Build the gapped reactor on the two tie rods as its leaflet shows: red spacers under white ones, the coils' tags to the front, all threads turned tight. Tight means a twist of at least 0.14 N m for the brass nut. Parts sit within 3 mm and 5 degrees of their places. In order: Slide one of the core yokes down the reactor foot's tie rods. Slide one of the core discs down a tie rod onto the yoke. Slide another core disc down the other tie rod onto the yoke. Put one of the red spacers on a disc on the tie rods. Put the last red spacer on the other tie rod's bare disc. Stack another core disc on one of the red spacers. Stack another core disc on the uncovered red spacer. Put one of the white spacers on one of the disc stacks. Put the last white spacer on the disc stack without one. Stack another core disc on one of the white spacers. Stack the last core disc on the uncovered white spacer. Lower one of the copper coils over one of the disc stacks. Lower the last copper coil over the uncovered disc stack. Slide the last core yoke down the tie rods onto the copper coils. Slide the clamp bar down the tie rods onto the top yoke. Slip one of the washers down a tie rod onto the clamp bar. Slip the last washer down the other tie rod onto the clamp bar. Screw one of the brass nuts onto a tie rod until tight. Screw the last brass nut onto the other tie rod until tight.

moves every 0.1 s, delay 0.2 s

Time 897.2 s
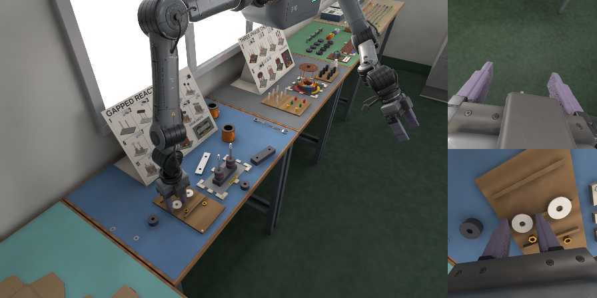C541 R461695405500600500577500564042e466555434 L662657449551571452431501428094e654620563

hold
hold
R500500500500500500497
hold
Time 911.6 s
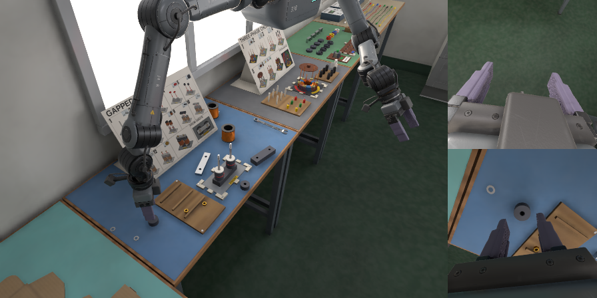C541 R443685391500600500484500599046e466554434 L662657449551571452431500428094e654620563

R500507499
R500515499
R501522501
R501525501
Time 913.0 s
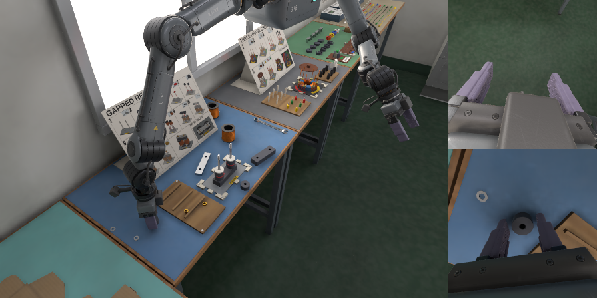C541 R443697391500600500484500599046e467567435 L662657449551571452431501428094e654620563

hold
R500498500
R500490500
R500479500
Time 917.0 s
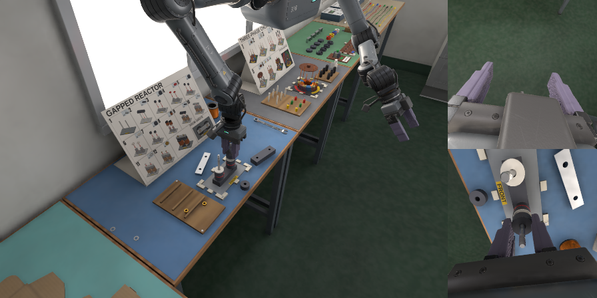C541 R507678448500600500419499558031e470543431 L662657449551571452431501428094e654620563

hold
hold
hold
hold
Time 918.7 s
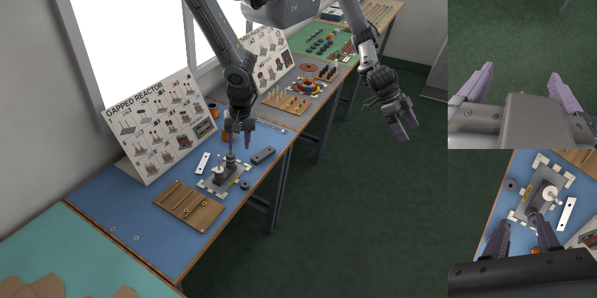C541 R513660436500600500400500490043e477524431 L662657449551571452431501428094e654620563

R510522484500470500500
R509531486500474499500
R506538491500483500500
R503540496500492500500
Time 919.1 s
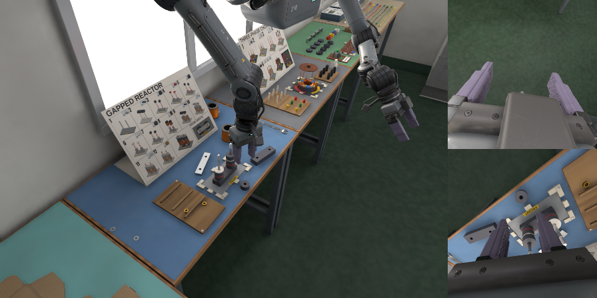C541 R518668429500600500416500446046e475534429 L662657449551571452431501428094e654620563

R501532499
R500521500
R500510499
hold
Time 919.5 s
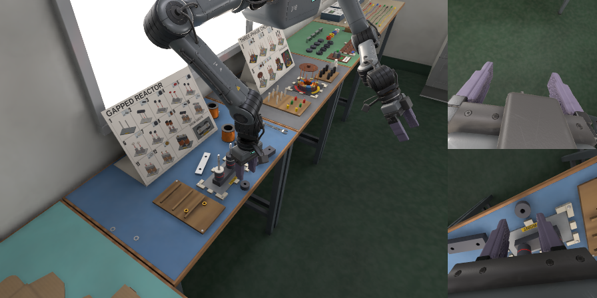C541 R519683427500600501423501436046e469557431 L662657449551571452431501428094e654620563

hold
hold
R500508500
R500516500
R500522501
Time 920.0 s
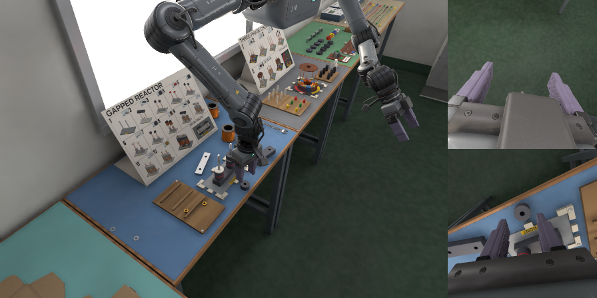C541 R519685427500600500423500437046e468560432 L662657449551571452431501428094e654620563

R500524500
R500519500
R500511500
R500505500
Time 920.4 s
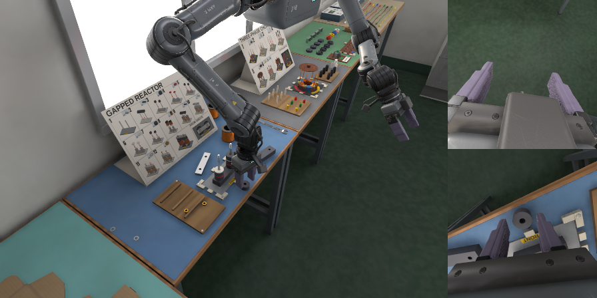C541 R519694427500600500423501437046e466571436 L662657449551571452431501428094e654620563

hold
hold
R500499500500500500481
hold
hold
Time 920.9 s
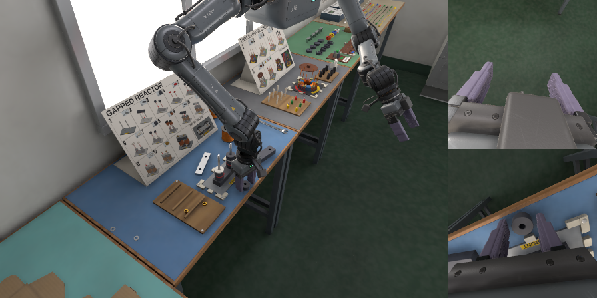C541 R519697427500600500423500437046e466574438 L662657449551571452431501428094e654620563

hold
hold
hold
R500499500
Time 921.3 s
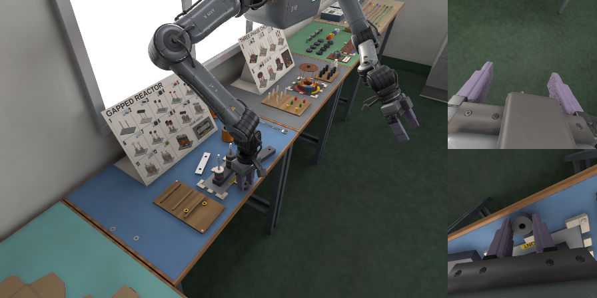C541 R519697427500600500423500437033e466574437 L662657449551571452431501428094e654620563

R500492500
R500483499
R500472499
R500462500
R497458501
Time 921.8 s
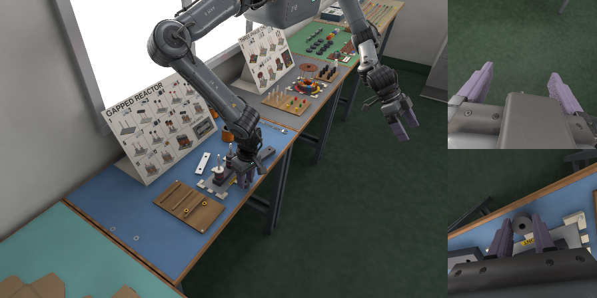C541 R519694427500600500423500437033e466570436 L662657449551571452431501428094e654620563

R492458502
R484460504
R476463506
R468469508
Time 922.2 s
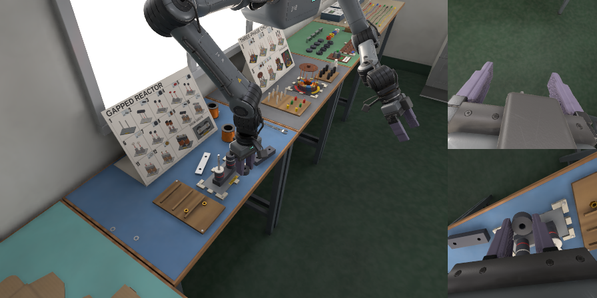C541 R518675427500600500423500437033e472545429 L662657449551571452431500428094e654620563

R464476509500500500500
R466484508
R473491507
R483500504
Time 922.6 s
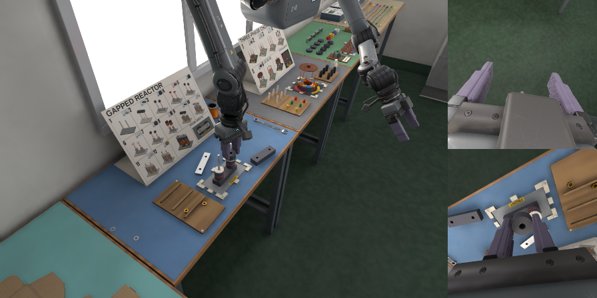C541 R506662430500600500423500437033e481519430 L662657449551571452431500428094e654620563

R493506502
R498506501
R499502500
hold
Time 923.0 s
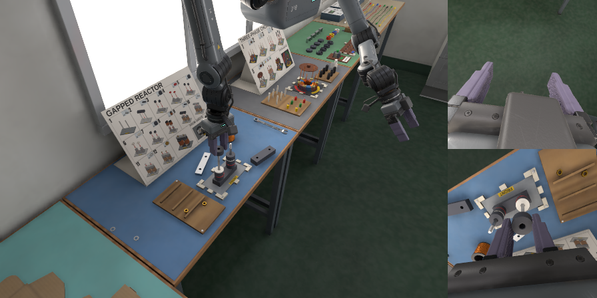C541 R496660433500600500423500437033e481516432 L662657449551571452431500428094e654620563

hold
R500503500
R500507500
R500510500
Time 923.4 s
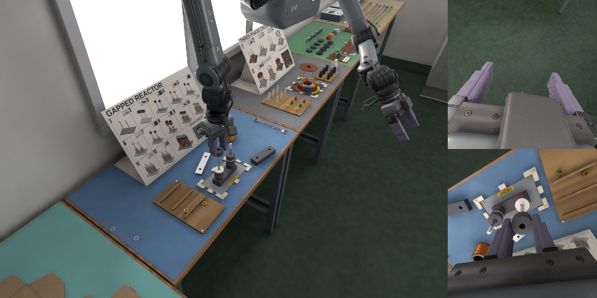C541 R496661433500600500423500437033e481517432 L662657449551571452431501428094e654620563

R500512500
R500518500
R500524500
R500527500
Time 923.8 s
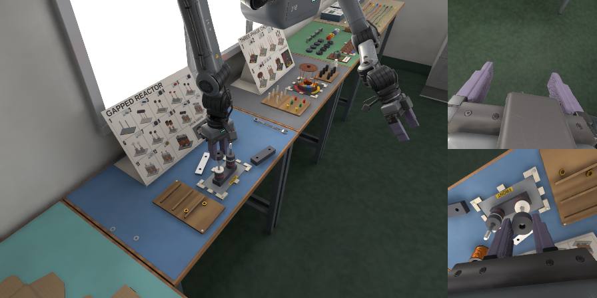C541 R496665433500600500423500437033e479521431 L662657449551571452431501428094e654620563

R500526500
R500518500
R500510500499500500510
R500505500
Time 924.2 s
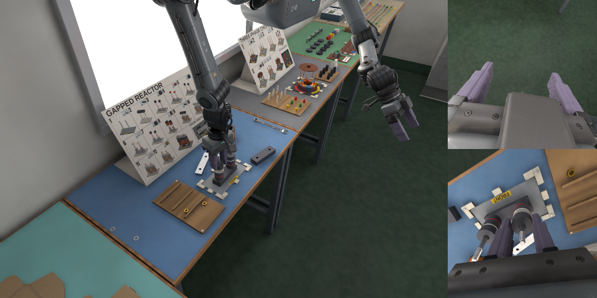C541 R496678433500600500423500437033e474534429 L662657449551571452431501428094e654620563

hold
hold
hold
hold
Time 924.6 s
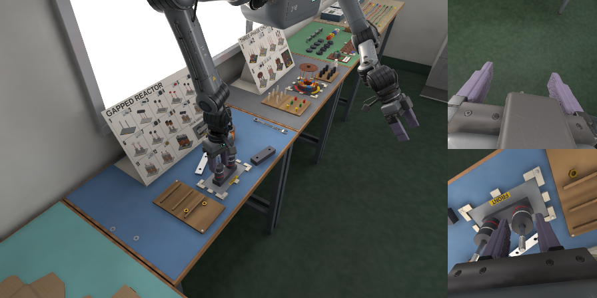C541 R496679433500600499423500437043e473537430 L662657449551571452431501428094e654620563

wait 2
R500499500 L500499500
R500494500e501494499 L500494500e501495500
R500488500e501488499 L500488500e501488500
R500482499e501483499 L500482499e500482500
R500478499e501478500 L500478500e500480500
R500475500e502475500 L500475500e500480500
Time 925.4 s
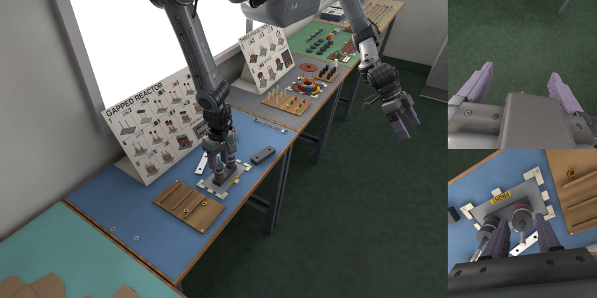C541 R496676433500600499423500437043e473534429 L662655449551571452431501428094e655617563

R500477500e501477500 L500477500e500480500
R500480500e500480500 L500480500e500480500
R500481501e500481500 L500481500e500480500
R500481500e500481500 L500480500e500480500
